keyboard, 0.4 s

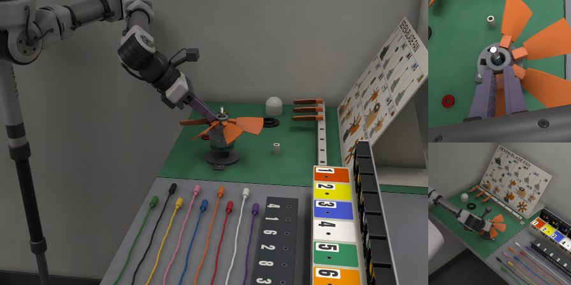R -19 501 1240, 70 71 8, 13 -2 -99, 11. Base. Camera 1437, -1 42 91, 100 1 0

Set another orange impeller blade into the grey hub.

> d2 s7 q16 x11
